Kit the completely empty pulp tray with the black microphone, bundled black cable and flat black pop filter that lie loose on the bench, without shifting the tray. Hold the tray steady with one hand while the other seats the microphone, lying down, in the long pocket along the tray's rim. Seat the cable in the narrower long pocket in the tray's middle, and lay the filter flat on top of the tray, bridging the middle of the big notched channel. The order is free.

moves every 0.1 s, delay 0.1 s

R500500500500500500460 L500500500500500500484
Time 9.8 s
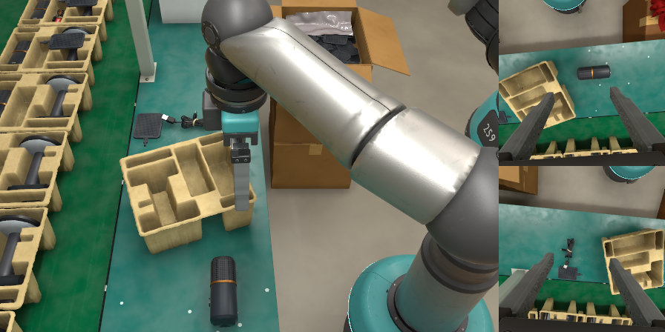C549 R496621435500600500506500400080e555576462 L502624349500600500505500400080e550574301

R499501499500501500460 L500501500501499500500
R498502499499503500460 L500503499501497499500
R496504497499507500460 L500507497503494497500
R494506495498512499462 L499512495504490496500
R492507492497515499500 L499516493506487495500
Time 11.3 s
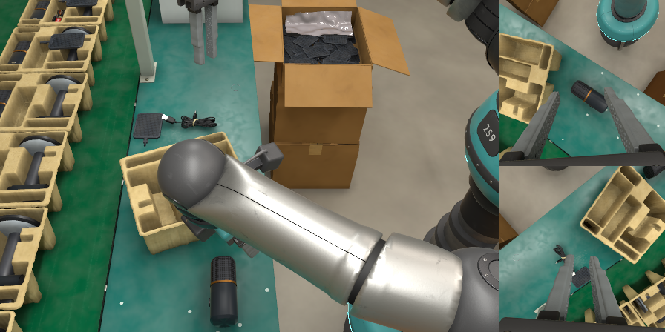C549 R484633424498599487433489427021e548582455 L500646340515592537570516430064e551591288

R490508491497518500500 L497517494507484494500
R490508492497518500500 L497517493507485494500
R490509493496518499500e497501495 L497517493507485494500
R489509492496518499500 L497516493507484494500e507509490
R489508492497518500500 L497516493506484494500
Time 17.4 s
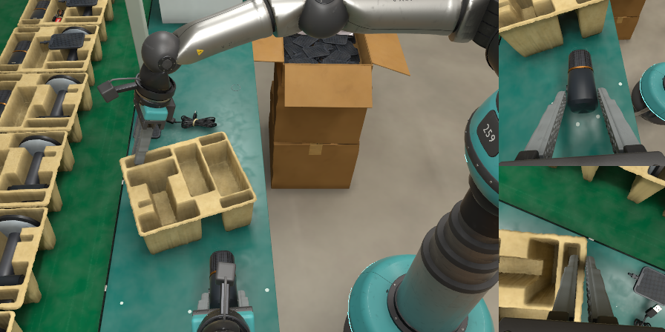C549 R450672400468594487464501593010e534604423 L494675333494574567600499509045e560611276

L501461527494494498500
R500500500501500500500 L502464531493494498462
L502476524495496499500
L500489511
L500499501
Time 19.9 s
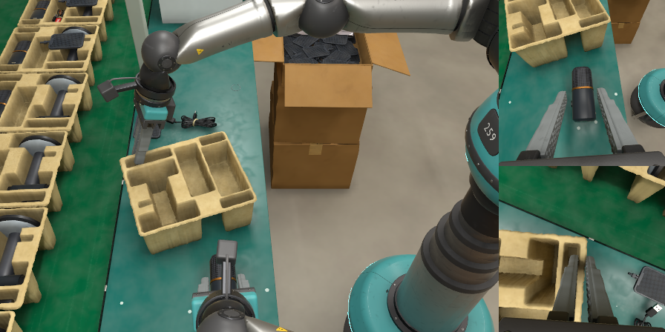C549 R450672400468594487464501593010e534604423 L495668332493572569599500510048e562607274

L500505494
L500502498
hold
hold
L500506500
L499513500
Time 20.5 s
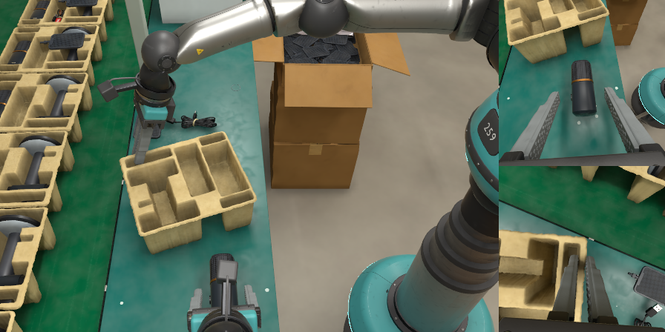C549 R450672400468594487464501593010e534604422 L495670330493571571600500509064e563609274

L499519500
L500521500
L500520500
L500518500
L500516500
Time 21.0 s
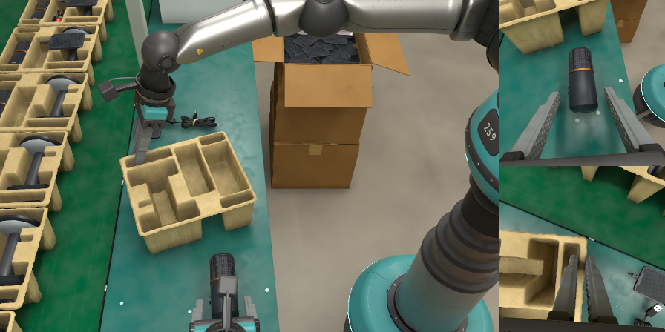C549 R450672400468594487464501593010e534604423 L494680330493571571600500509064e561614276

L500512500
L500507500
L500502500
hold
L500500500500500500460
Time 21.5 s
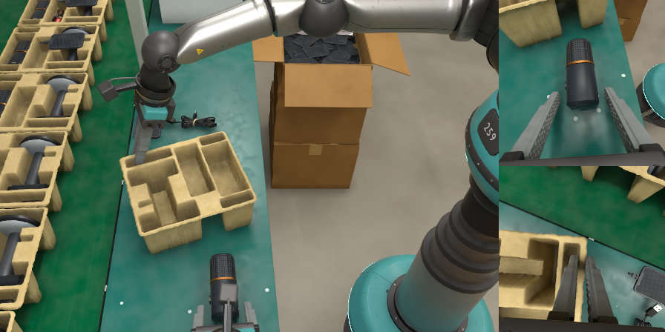C549 R450672400468594487464501593010e534604423 L494684330493571571600500509064e561617277

L500500500500500500460
L500500500500500500460
L500500500500500500460
L500500500500500500460
L500500500500500500490
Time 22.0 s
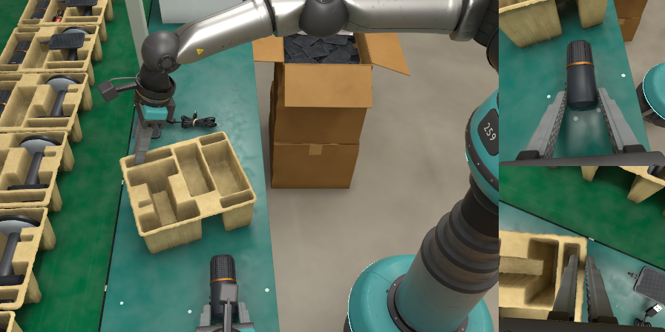C549 R450672400468594487464501593010e534604423 L494684330493571570600500509045e561617277

L500500500500500500490
L500500500500500500490
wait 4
L500494501499499499500
L500486502498499499500
L499473504497498500500
L500461505496496499500e502472491
L500453508496496499500e503468492
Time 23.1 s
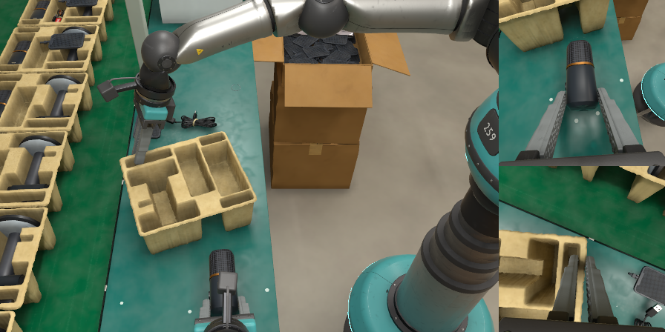C549 R450672400468594487464501593010e534604423 L494678331492573568599500511044e562613276

L500450511495496499500e501468495
L501452518494495498500
L501456526493494498500
L501466536493494498500
L501474543493494498500
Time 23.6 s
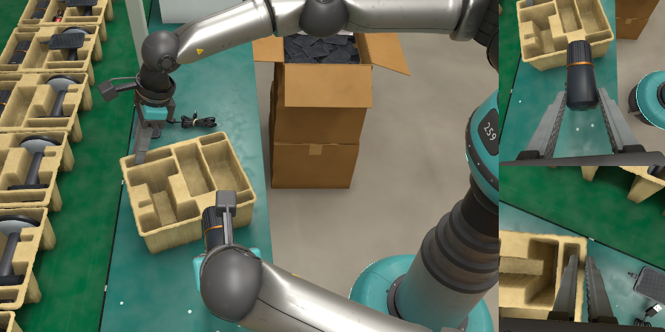C549 R450672400468594487464501593010e534604422 L495653339489581558598499520044e562596275

L502485548494494498500
L502493551494495499500e480478533
L502499551494495499500
L503501551495495499500
L503502547496496499500
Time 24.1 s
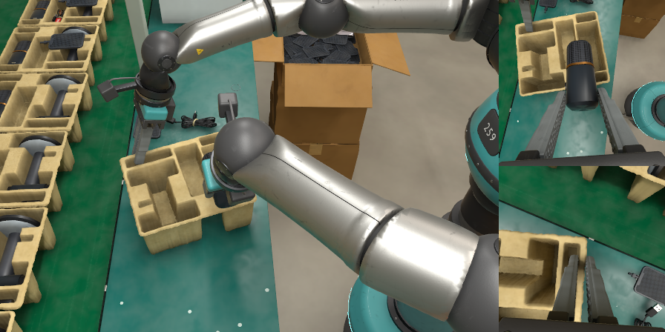C549 R450672400468594487464501593010e534604423 L496646365486588546595499530044e551583291

L502502542496496499500
L501501531497497499500
L501500519498498500500
L500499507
L500500502
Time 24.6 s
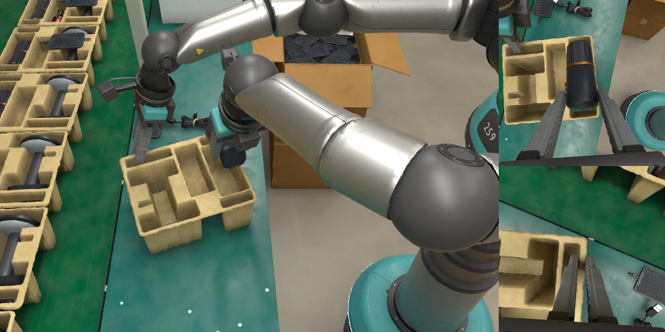C549 R450672400468594487464501593010e534604423 L497647385485591538593500536044e545579308

hold
L500500500
L500500500
L499505500
L498512500
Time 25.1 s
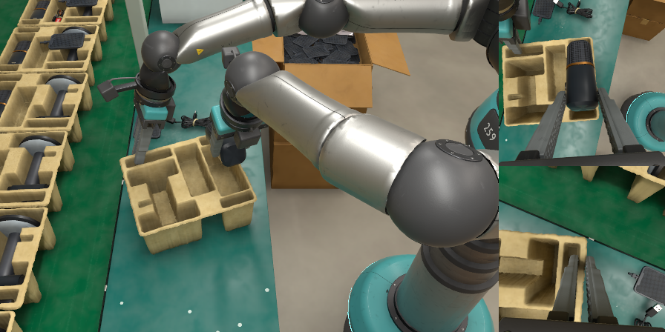C549 R450672400468594487464501593010e534604423 L497648386485591538593500536044e545580309

L498521500
L499526500
L500528501e496511504
L500526500e496510505
L500520500
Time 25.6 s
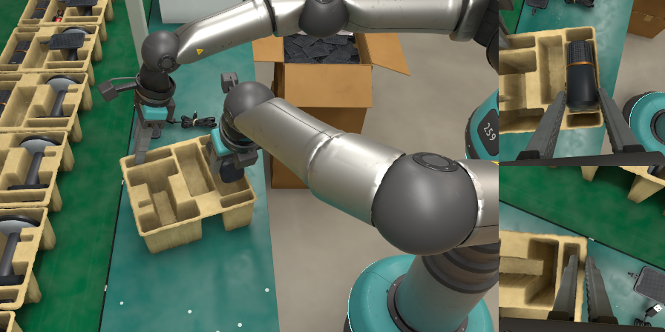C549 R450672400468594487464501593010e534604423 L496660386485591538593500536044e543585310

L500515499
L500511500
L500508500
L500504500
L500502500500500500510
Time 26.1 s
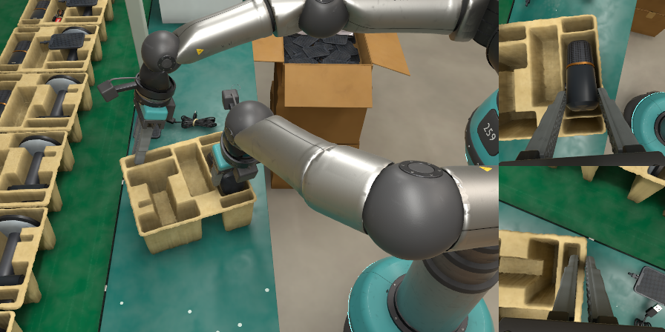C549 R450672400468594487464501593010e534604423 L496667386485591538593500536044e542589311

L500500500500500500508
hold
hold
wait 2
R500500500500500500512 L500495500
L500489499
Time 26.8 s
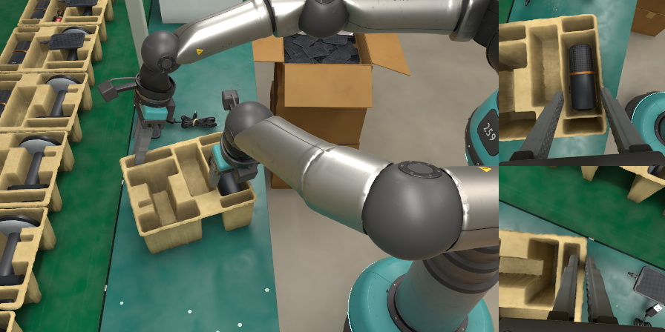C549 R450672400469594487464501593010e534604422 L496668386485591538593500536052e542589311

L501479498
R499499500 L504472494
R499494500501501501500 L509470482
R501488500500502501500 L514476470
R502477504500504501500 L518484462
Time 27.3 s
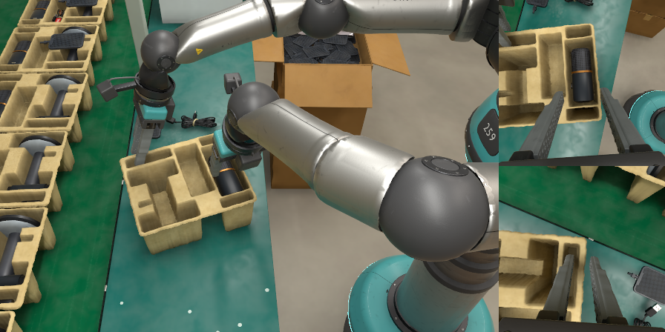C549 R450670400468594488465500594022e534602424 L499655380485591538593500537052e547581302

R504470510500506501528 L520491460
R512473521500507502500 L518495463e521494466
R521482533500508502500 L515496469e518496474
R526493541499509502500 L511497479e514498481
R528502540499508501500 L507499487
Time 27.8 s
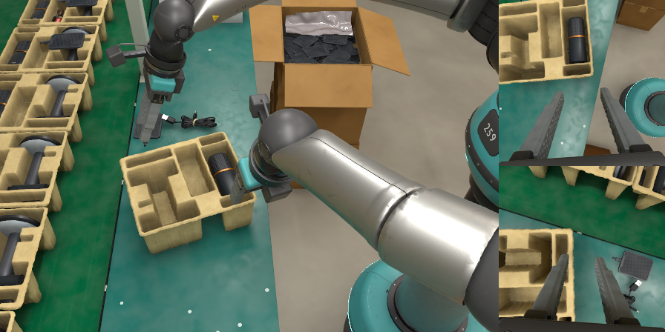C549 R457658412463593492477499597046e541589445 L508650361485591538593500537052e557578285

R528509540499507501500 L503500494
R527514540500507501500 L501500498
R526519538500508501500e524508535
R524523535500508501500e523513531
R521524532499507501500e522517527
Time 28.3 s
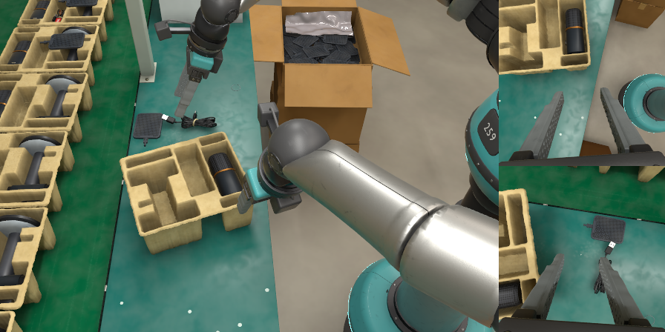C549 R470664431460592496490500600050e551588462 L509650359485591538593500536052e558578284

R518522527500505501500e519514521
R513516519500504501500e514509514
R508510511
R503504505500501500500
hold
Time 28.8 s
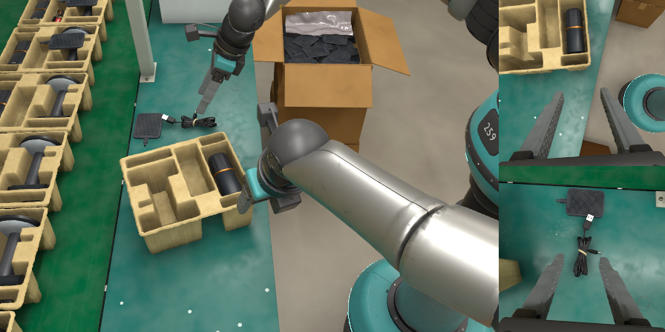C549 R478674443458591499499501600050e560594472 L509650359485591538593500536052e558578284

R500500500
hold
R500501500
R502505500
R505511500
R509519500500499500500
R511525499e503516504
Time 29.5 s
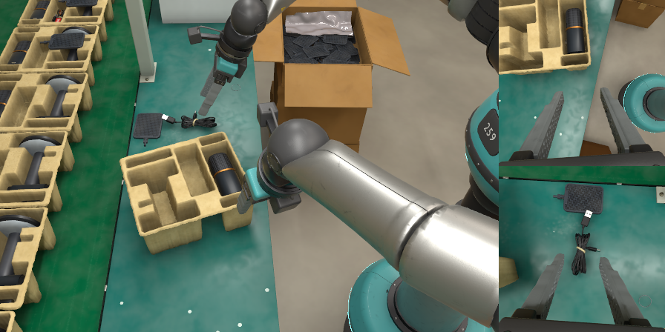C549 R480676444458591499500501600050e560595473 L509650359485591538593500536052e558578284

R509524499500499500500
R505520500
R502515500
R500512500
R500507500
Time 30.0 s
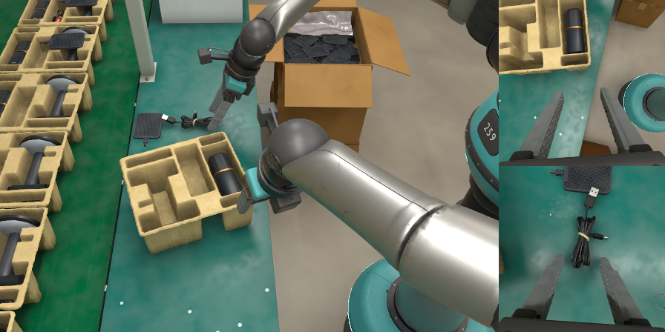C549 R483688443458591499498500600050e560602473 L509650359485591538593500536052e558578284

hold
R500500500
R500500500500500500475
hold
R500500500
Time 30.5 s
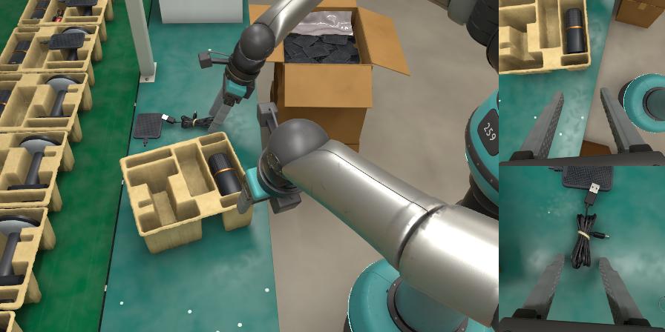C549 R483689443458591499498500600045e560602473 L509650359485591538593500536052e558578284

hold
hold
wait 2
R500500500500500500494
hold
hold
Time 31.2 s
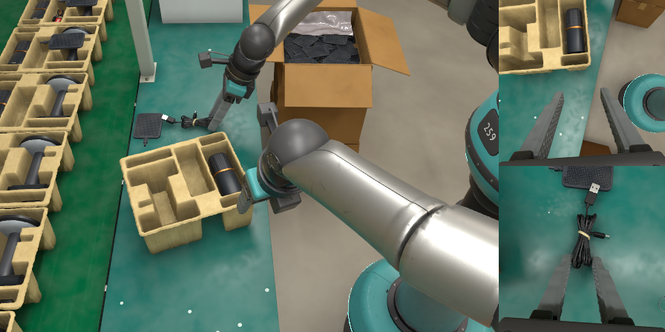C549 R483689444458591499498500600030e560602473 L509650359485591538593500536052e558578284

hold
hold
R500495498500502499500
R500489496499504499500
R500479491498508497500
R500471487497513496500
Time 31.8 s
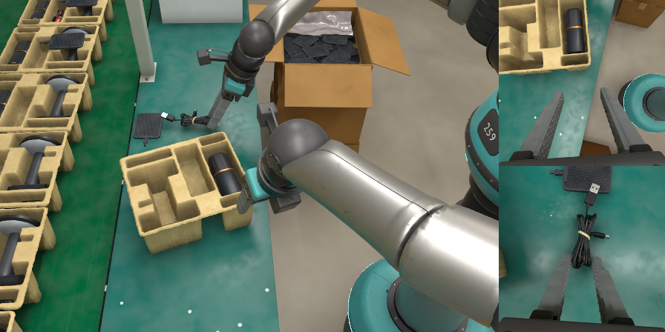C549 R483685442460592500505502600030e560600473 L509650359485591538593500536052e558578284

R499465483497516495500
R500463481496516494500
R500464479496517494500e488480486
R500468478496517494500
R500471475497517494500
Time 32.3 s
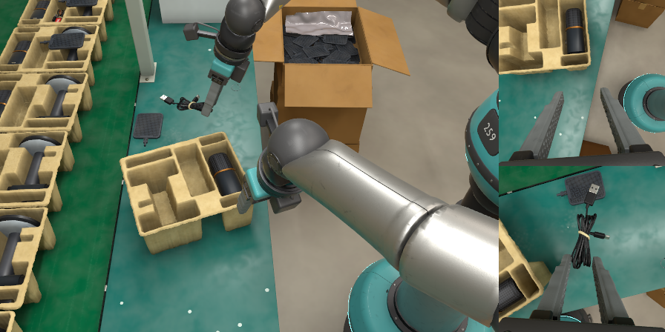C549 R483666431470595505535506593030e554591466 L509650359485591538593500536052e558578284

R500474473496517495500
R499477471496517495500
R499479469496517494500
R499483468497517494500
R499486466497517495500
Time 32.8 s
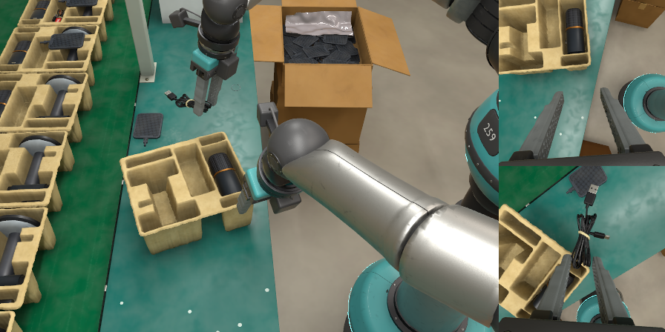C549 R483654417481598506562507578030e547587456 L509650359485591538593500536052e558578284

R499489463496517495500
R499491461496517495500
R498495460496517494500
R498498458496517494500
R499500460496516495500
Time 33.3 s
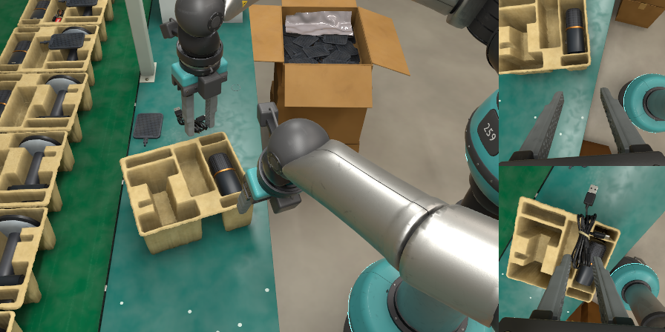C549 R482650394495600503586503551030e538585434 L509650359485591538593500536052e558578284

R499500463497514496500
R499501474498510497500
R499501483498506499500
R499500493499503500500
R500500498
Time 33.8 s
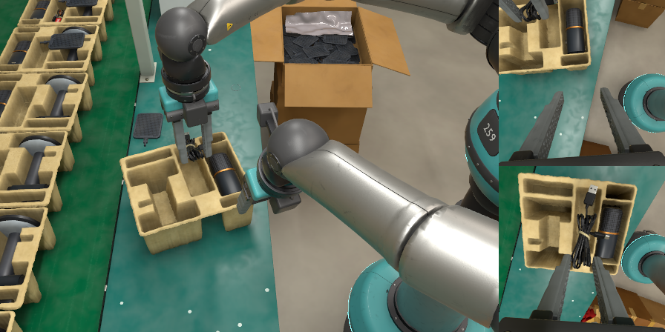C549 R482650381500600499593501536030e536587423 L509650359485591538593500536052e558578284

hold
hold
hold
hold
R500506501
R499513502
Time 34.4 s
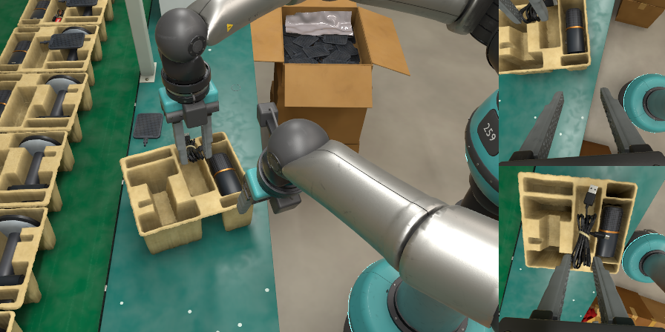C549 R482651381500600500593501536030e535588423 L509650359485591538593500536052e558578284

R499521502
R499525501
R500525501
R499522502
R499519504
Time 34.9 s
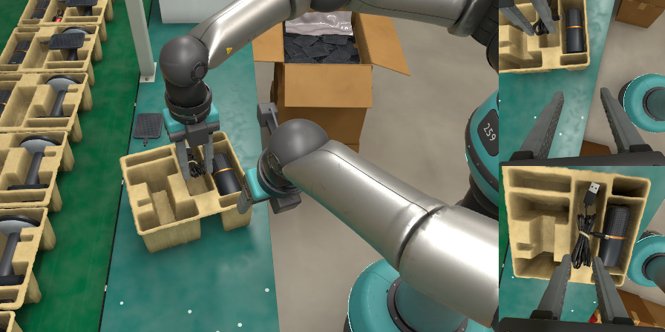C549 R482663382500600499593500536030e534594423 L509650359485591538593500536052e558578284

R499515504
R500512502
R500509500
R500505500
R500502500500500499510
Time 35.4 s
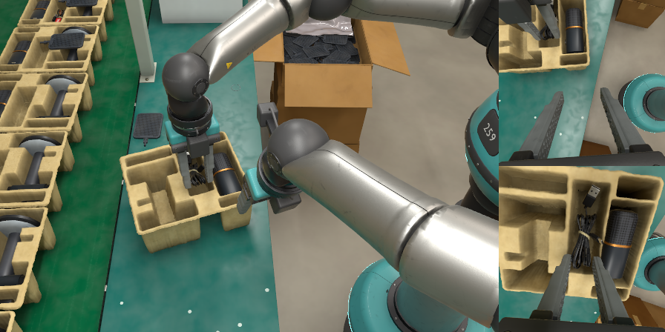C549 R481669383500600500593500536030e534597424 L509650359485591538593500536052e558578284

R500500500500500500509
R500500499500500500500
hold
hold
hold
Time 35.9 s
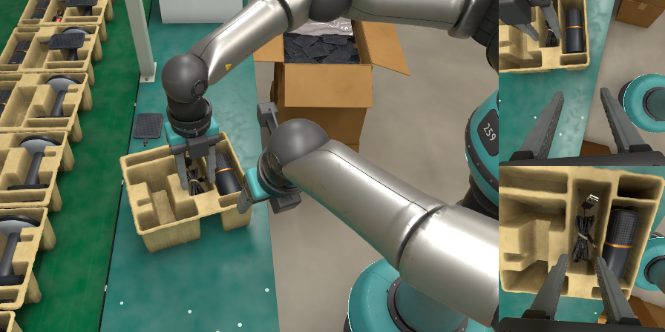C549 R481669383500600500593500536039e534597423 L509650359485591538593500536052e558578284

R500496501501498501500
R499490502502496503500
R497484505503492505500e502484506
R495480508505489507491
R492481513506487509500
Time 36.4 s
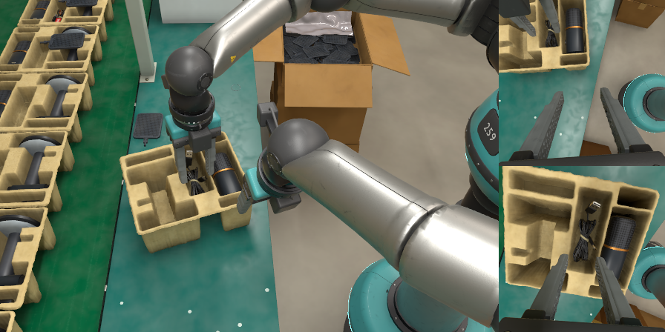C549 R480664385495600503590504544038e535593425 L509650359485591538593500536052e558578284

R489486520506485510500
R486491527506485510500
R484496532506485510500
R483499533507485509500
R482499533507485509500
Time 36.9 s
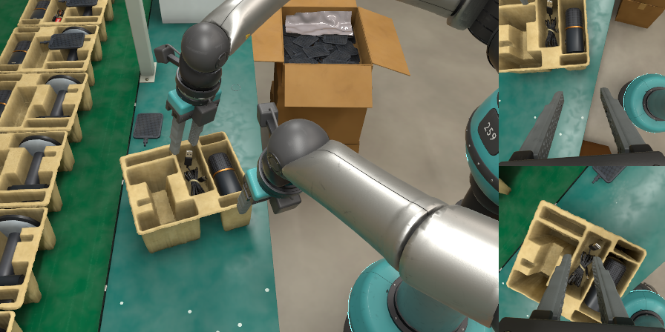C549 R473658398474596510572512568030e537587435 L509650359485591538593500536052e558578284

R482501533506485510500
R483503533506485510500
R484505532507485510500
R484506531507485510500
R484509530506485510500
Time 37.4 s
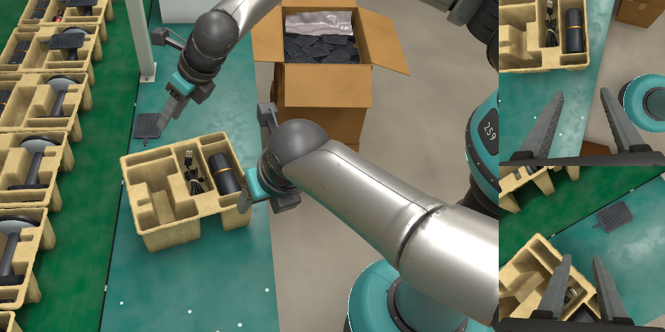C549 R463660417452587511545513588030e543589450 L509650359485591538593500536052e558578284

R484510530506485510500
R484512529506485510500
R484513528506485510500e509511516
R485516528507485510500
R486516527507485510500e509520515
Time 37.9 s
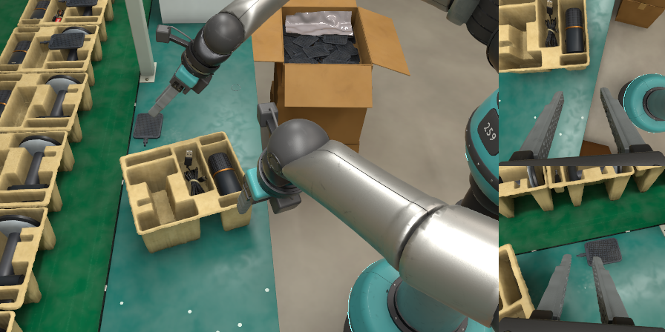C549 R455667433435576504515508598030e548595459 L509650359485591538593500536052e558578284

R487515525506486509500
R488513523505488509500
R491510516503491507500
R495506510502494504500
R498502505
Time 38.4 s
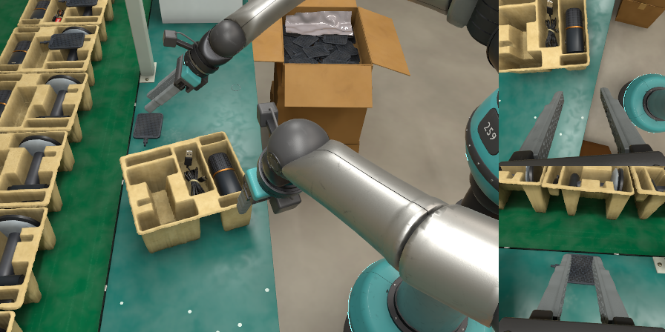C549 R449673442426567496496501600030e551602463 L509650359485591538593500536052e558578284

hold
R500500500500500500500
hold
R499501500
R494504500
R488508499
R479513498
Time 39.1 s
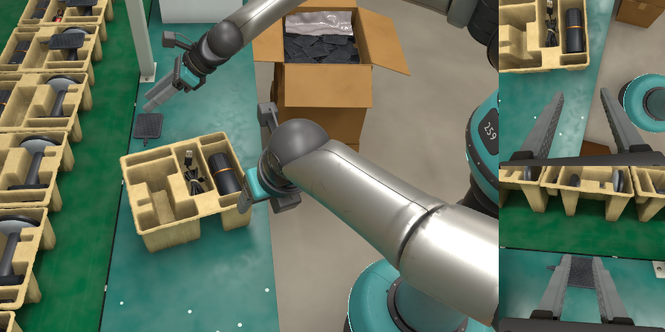C549 R447675443425566495494500600030e550603463 L509650359485591538593500536052e558578284

R473516498e482521470
R476518497e485529471
R486521499e492530478
R493518500e496522484
R498515501
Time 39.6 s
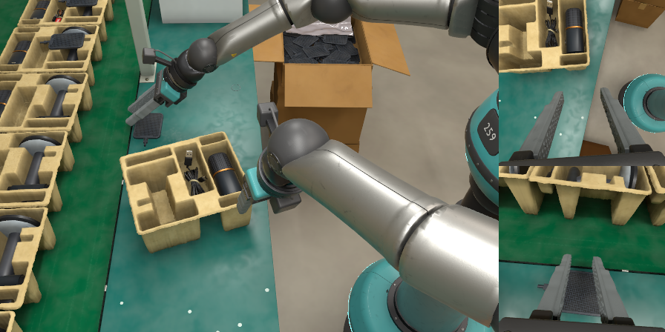C549 R437685442425566495494500600030e542616448 L509650359485591538593500536052e558578284

R499511500
R500510501
R500507500
hold
hold
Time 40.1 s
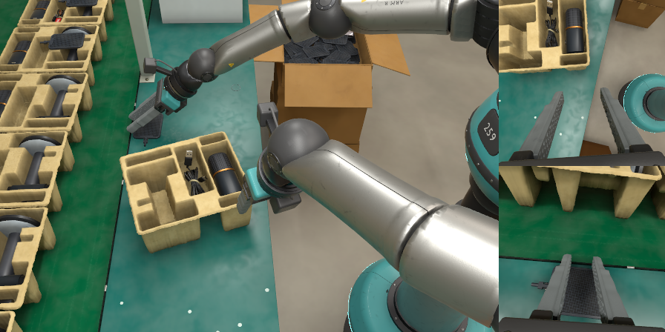C549 R437689442425566495494500600030e542620445 L509650359485591538593500536052e558578284

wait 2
R501501500
R503500500
R504500500
R505500501
R506500500
